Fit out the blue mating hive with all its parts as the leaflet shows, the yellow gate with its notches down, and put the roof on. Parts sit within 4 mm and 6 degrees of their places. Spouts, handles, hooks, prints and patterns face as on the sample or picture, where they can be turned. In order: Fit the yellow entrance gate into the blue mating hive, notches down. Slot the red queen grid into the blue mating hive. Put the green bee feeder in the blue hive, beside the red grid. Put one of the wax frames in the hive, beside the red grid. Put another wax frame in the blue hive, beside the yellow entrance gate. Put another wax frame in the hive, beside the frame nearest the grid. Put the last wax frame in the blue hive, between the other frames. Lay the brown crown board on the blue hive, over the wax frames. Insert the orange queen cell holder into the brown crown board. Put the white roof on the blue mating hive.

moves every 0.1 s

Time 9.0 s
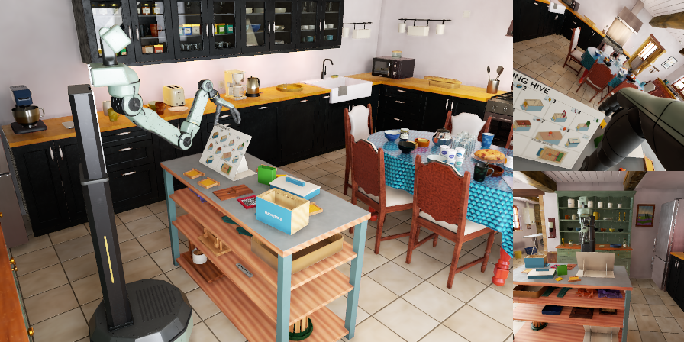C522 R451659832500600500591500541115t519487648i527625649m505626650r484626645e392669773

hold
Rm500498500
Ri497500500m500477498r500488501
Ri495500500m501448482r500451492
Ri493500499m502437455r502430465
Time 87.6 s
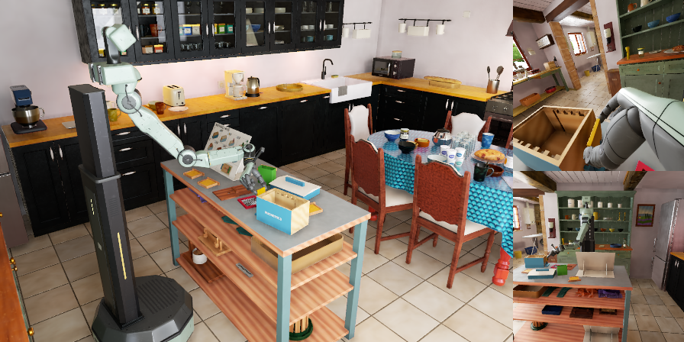C522 R501717710555565448433497426036t520518649i520593650m508554576r486551568e405681744

R509508493501504497500
R504505496501502499500
R501503498
hold
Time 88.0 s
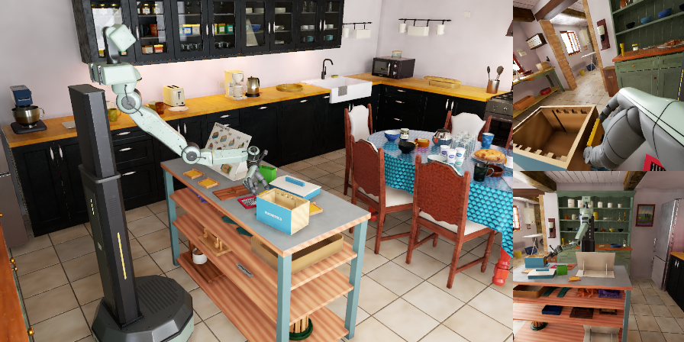C522 R504720708554564446430500429036t520518649i520593650m508554576r486551568e409678743

R500500500
hold
hold
R500500499502499498500
R500500498503499497500
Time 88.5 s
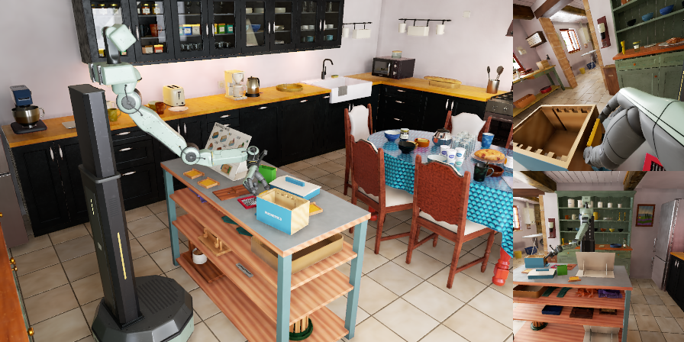C522 R504720708556564448431502428036t520518649i520593650m508554576r486551568e408678743

R499501496505499496500
R499502496506499496500
R499501497504499497500
R500500498502500497500
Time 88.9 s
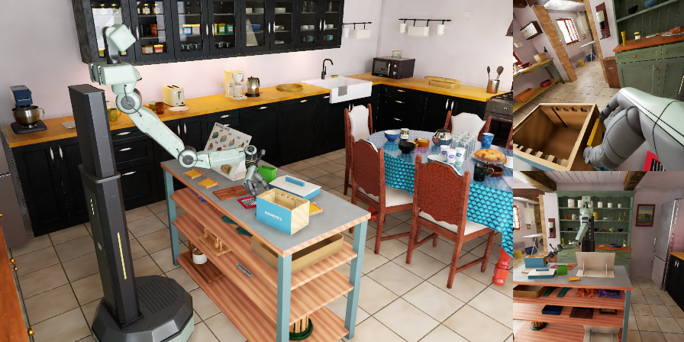C522 R504720707560565453432511428036t520518649i520593650m508554576r486551568e405682741

R500503499
R500506500
R499505500
R498502499
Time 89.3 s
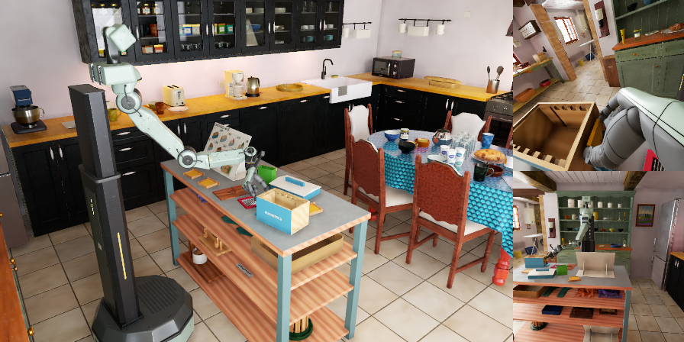C522 R504722706561564453432512428036t520518649i520593650m508554576r486551568e405682740

R498500497
R497500497
R499500499499499502500
R501501501498499504500
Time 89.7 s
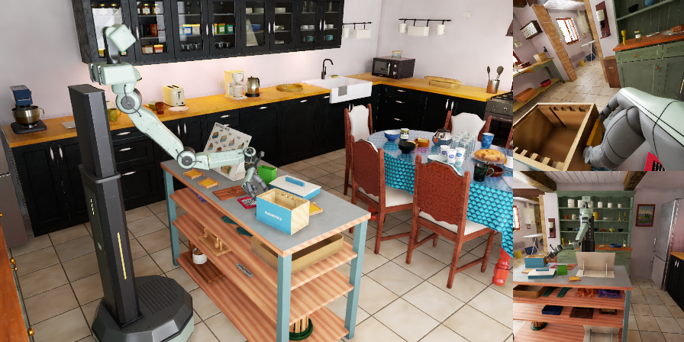C522 R503722706560565453432510427036t521518649i520592650m508554576r486551568e404683740

R503503502497500505500
R504503502496500506500
R503503502497500506500
R502502502499500505500
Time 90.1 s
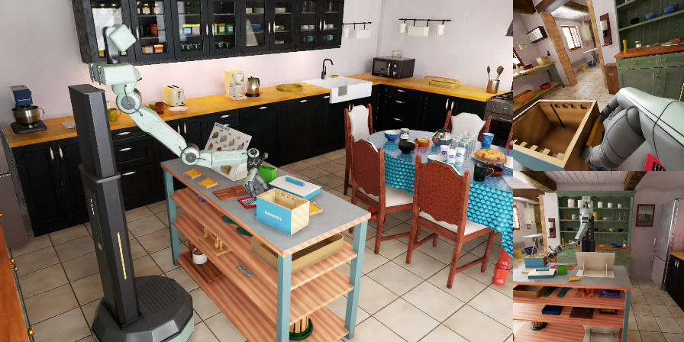C522 R505724706554568450432501427036t521518649i520593650m508554576r486551568e409678742

R501501501
hold
hold
Rt500518498
hold
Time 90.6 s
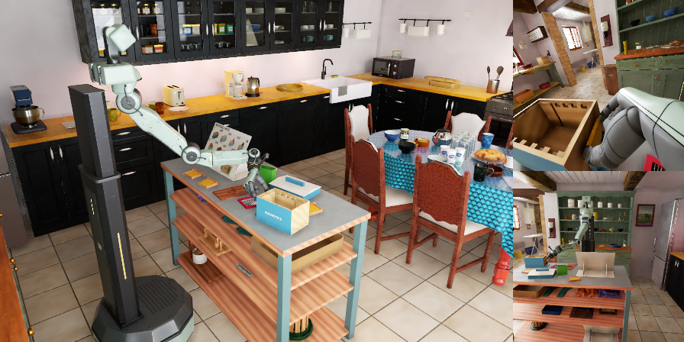C522 R505724706553568450432500427036t521518649i520593650m508554576r486551568e410677742

hold
R500502501501500501500
R501505501501500503500
R502507499502500503500
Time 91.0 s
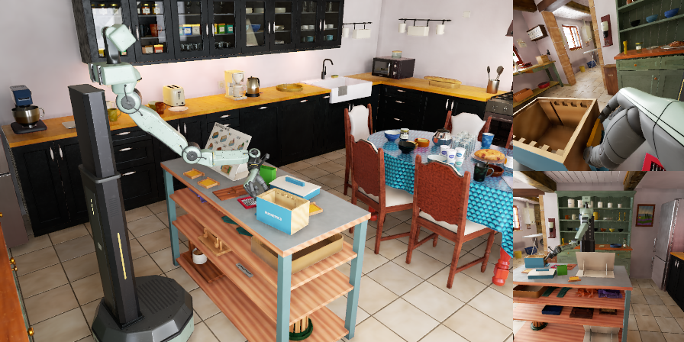C522 R505725707552570451432499427036t521518649i520593650m508554576r486551568e411676742

R502508498503500503500
R501507499
R500506500
R500505500
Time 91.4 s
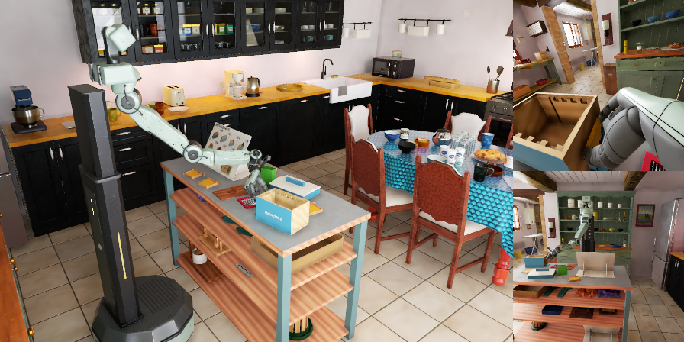C522 R505728706550572453432499427036t521518649i520593650m508554576r486551568e413675742

hold
hold
R500500500500500500500
hold
hold
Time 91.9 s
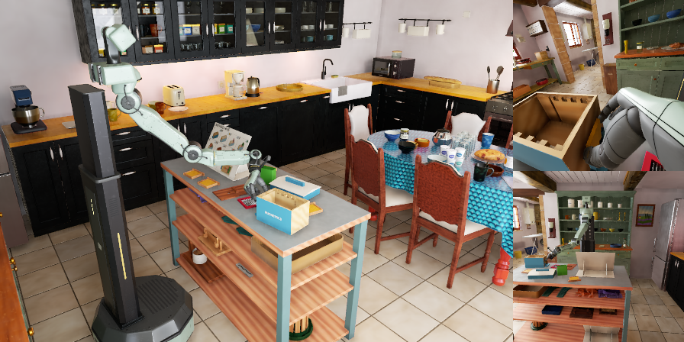C522 R505728706550572453432499427036t520518649i520592650m508554576r486551568e412675742

hold
R500500500
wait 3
Rt500512499i501488499
Rt500504500i500496500
Rt500499500i500501500
hold
Rt500499500i500501500
hold
Rt500497500i500503500
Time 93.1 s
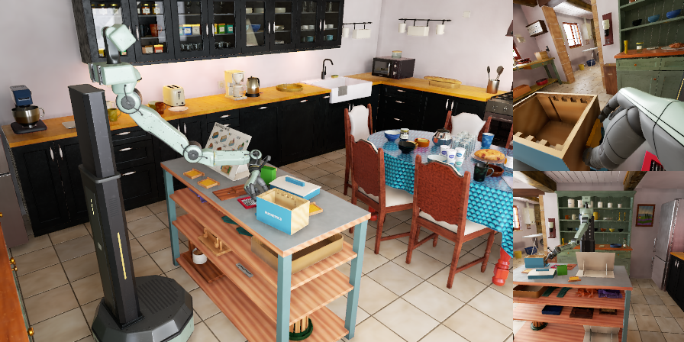C522 R505728706550572453432499427040t520515649i520595650m508554576r486551568e412675742

Rt500495500i500504500
Rt500496500i500503500
Rt500499500m500499503r500499502
R499499501m500499507r500499506
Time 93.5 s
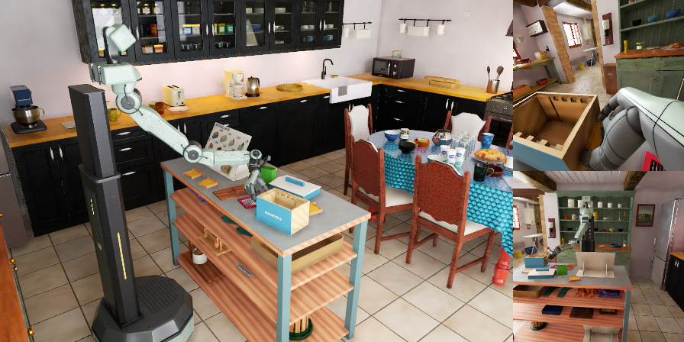C522 R505728706550572453432499427045t520512649i520598650m508553578r487551569e412675742

R497495503t499502500m500498509r500497508
R494492505m500500507r500498508
R493491506m500500506
R494492505r500500503
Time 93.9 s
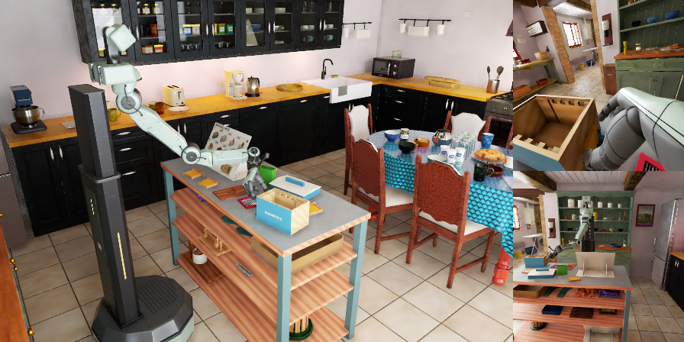C522 R503724709550572453432500427043t519513649i520598650m508552588r487548578e410678742

R497495503m500500503r500500502
hold
hold
R500500499
hold
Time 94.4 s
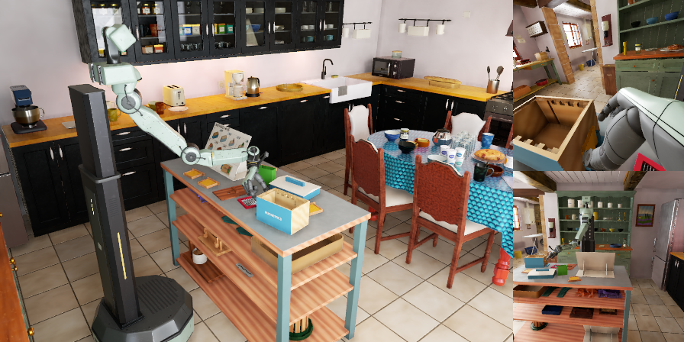C522 R503724709550572453432499427043t519513649i520598650m508552589r487548580e409678742

hold
hold
R499499501i500501500
R496494505501500501500t500496500i500504500
R493490510501498503500t500494500i500507500
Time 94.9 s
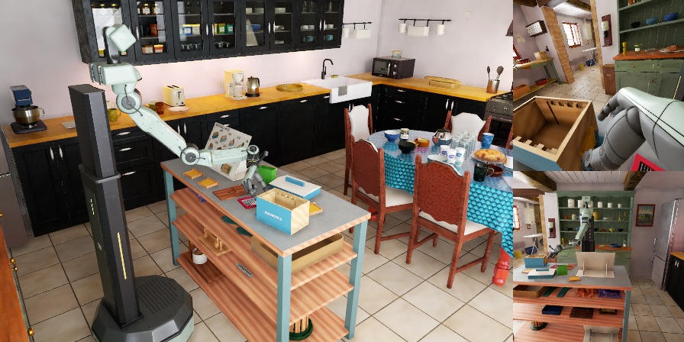C522 R501722710550573454432499426046t519511649i519601650m508552589r487548580e408679743

R488493519504493507500
R483500528507487512500
R480507536508482514500
R479515540509480514500
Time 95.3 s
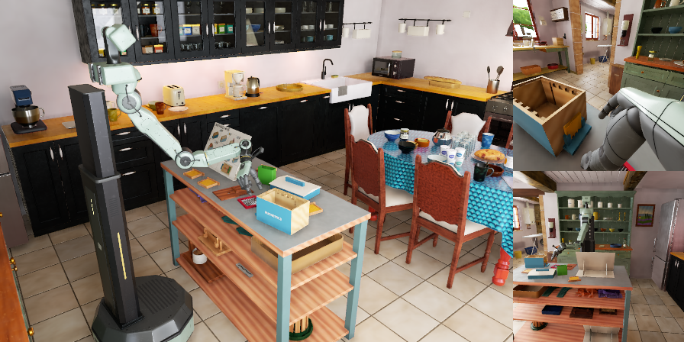C522 R493724725544586472451497413052t519508649i519605650m508552589r487548580e400685744

R483518537508482514500
R489518531506485512500
R494519521504489509500
R496519512503494505500
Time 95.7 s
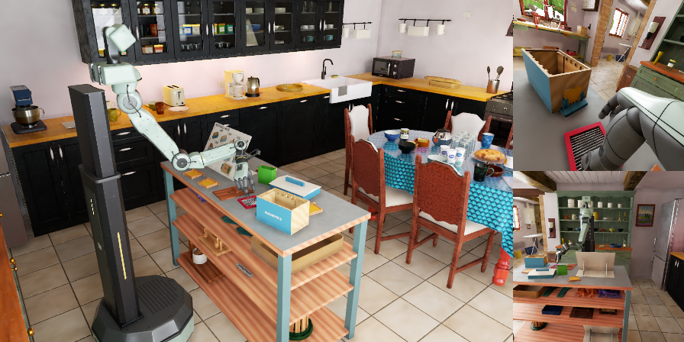C522 R488732737533594487470498405052t519507649i519605650m508552589r487548580e394688746

R498514505502497502500
R499508501
R500504500
hold
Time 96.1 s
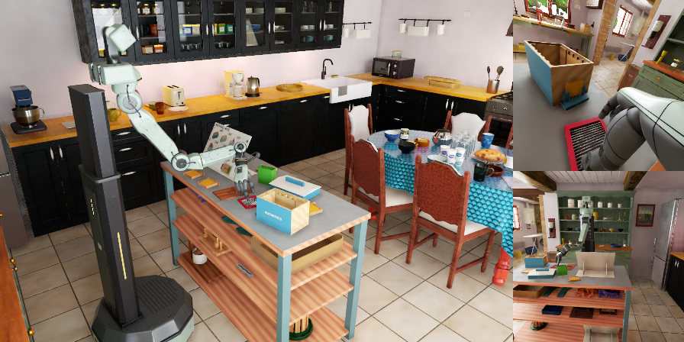C522 R488736738532594489472498404052t519507649i519605650m508552589r487548580e393689746

hold
hold
hold
R500506499500501500500
R500512499
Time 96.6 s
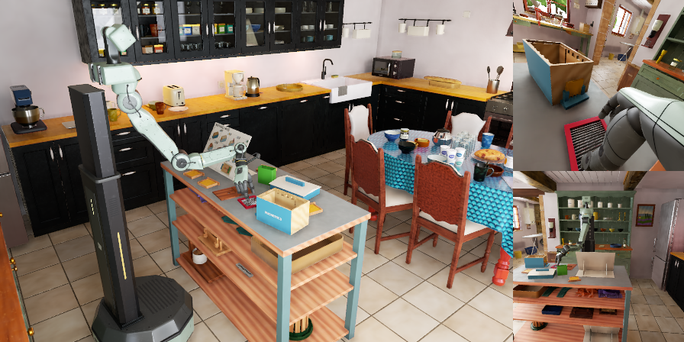C522 R488738738532594489471498404052t519507649i519605650m508552589r487548580e394689746

R500515500
R500515500
R500513500
R500509500
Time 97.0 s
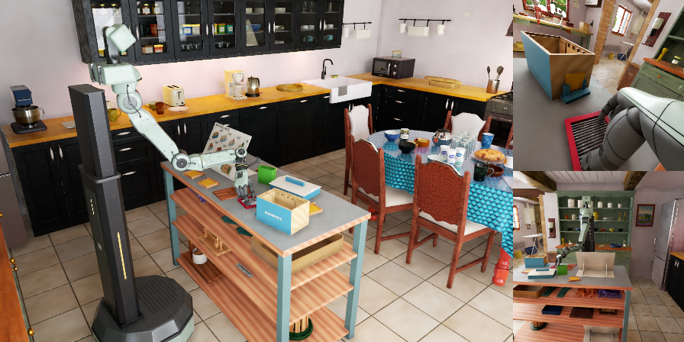C522 R488743738533594489471499404052t519508649i519605650m508552589r487548580e394689746

R499505500
R500505500
Rt499499499
hold
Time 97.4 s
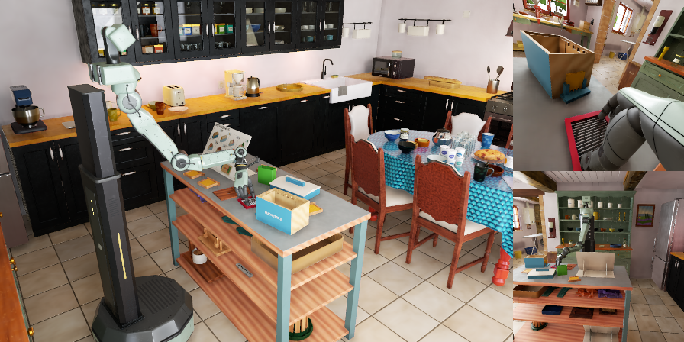C522 R488743738533594490471500404052t520508649i519605650m508552589r487548580e393689746

R499504499
R495504494498498501500
R490504488498494501500t499499500
R483504480499491501500
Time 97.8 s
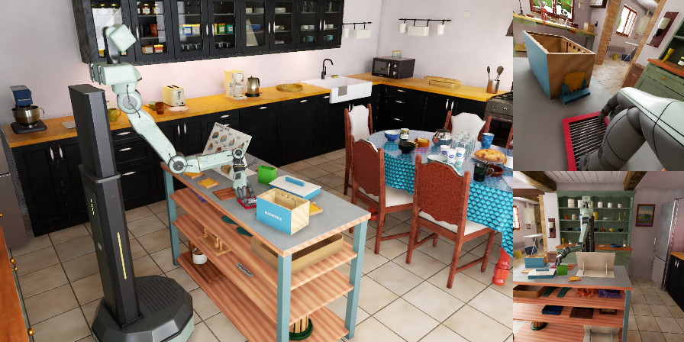C522 R485744735533594491477499403054t522504648i520603650m508552589r487548580e390691744

R477504474499488501500t496502501
R474503471499487501500t496503501i499504500
R475503471499487500500t495503501
R476504472499486500500t494503500i499504499
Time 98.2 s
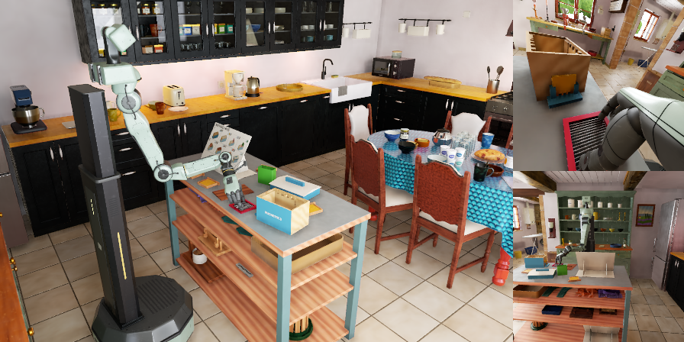C522 R475743723535594498496500400053t522506649i519604650m508552589r487548580e372700735

R476504473498486501500i499504499
R478504475498488501500t497503500i500499500
R482504479498491501500t498508500i501493501m500500497r500501497
R487504486498494500500m500500496r500500496
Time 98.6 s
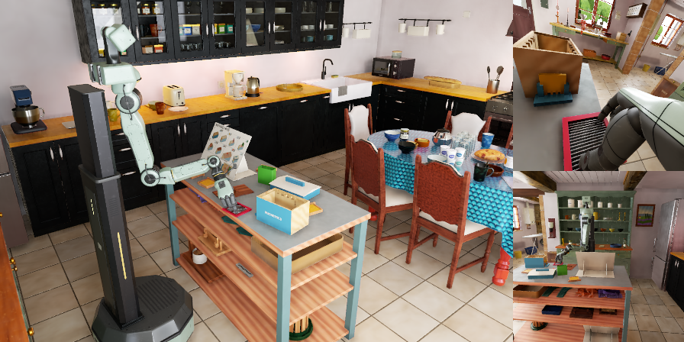C522 R467743714535594504512499401049t523507649i520599650m508552588r487549578e357704730

R492504492499496500500t497507500i500498500
R496504496499498501500t497503500i500502500m500500496r500500497
Rt497500500i499504500m500500496r500501497
Ri499505500
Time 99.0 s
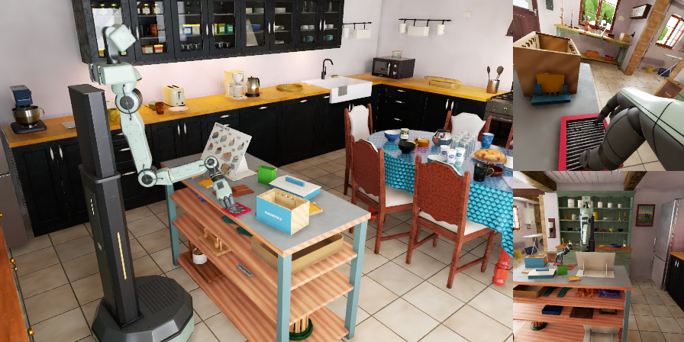C522 R466743713535594505515499401045t523510649i521597651m508552583r487549574e353704729

Rt497499500i499506500m500500501r500501500
Rt497498500r500500502
Rm500500503
Ri499506499r500499502
Ri499507499m500500502r500499502
R498504499m500500502
R495504496r500500502
